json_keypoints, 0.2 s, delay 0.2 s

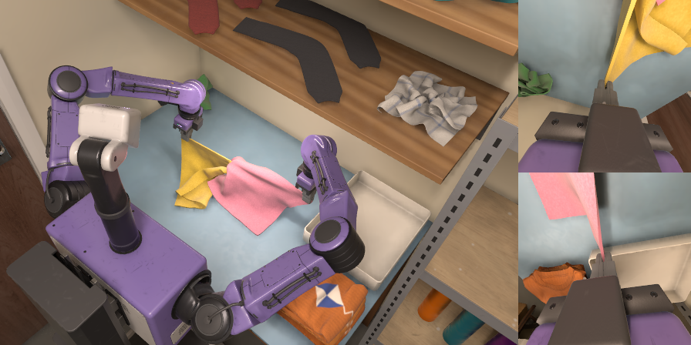R 552 -176 138, 0 1 -100, 100 -5 0, 3. L 516 287 130, 1 21 -98, -99 -15 -4, 3. Base. Camera -197 -507 1189, 53 37 -76, 61 -79 4
{"right": {"points": [552.2, -177.1, 258.2, 540.6, -175.5, 138.2, 563.4, -176.7, 138.2]}, "left": {"points": [514.5, 262.2, 247.1, 504.8, 285.8, 129.3, 527.1, 289.2, 130.3]}, "base": [0.0, 0.0, 0.000]}

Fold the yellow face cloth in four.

{"right": {"points": [553.0, -189.3, 257.3, 542.1, -188.3, 137.3, 564.0, -189.4, 137.3]}, "left": {"points": [513.7, 273.1, 246.7, 505.1, 298.2, 129.3, 524.8, 301.1, 130.1]}, "base": [0.0, 0.0, -0.001]}
